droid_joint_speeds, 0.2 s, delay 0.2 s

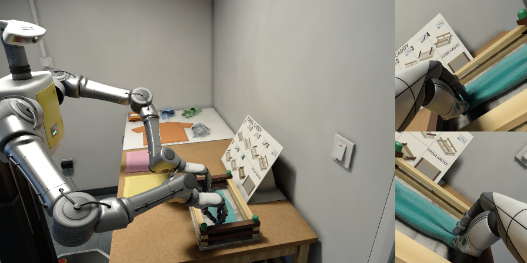R joints 36 55 -44 89 -155 44 -128, 711 -307 68, 27 0 -96, 96 0 27, 2, tips 16 35 134, 23 53 135, 6 53 137, -11 51 131. L joints 79 12 -112 78 22 -66 122, 703 -106 65, 28 0 -96, -96 0 -28, 2, tips 17 -43 134, 25 -62 135, 6 -61 138, -11 -54 132. Torso joints 779. Base. Camera 492 -1099 771, 17 90 -39, 98 -20 -2

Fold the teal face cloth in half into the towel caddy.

[-0.02, -0.04, -0.01, -0.06, -0.04, -0.05, 0.01, 1.00, 0.000, 0.000, 0.000, 0.000, 0.000, 0.000, 0.000, 0.000, 0.000, 0.000, 0.000, 0.000, -0.06, -0.04, -0.01, -0.09, -0.03, 0.03, 0.00, 1.00, 0.000, 0.000, 0.000, 0.000, 0.000, 0.000, 0.000, 0.000, 0.000, 0.000, 0.000, 0.000, 0.000, 0.000, 0.000, 0.00]
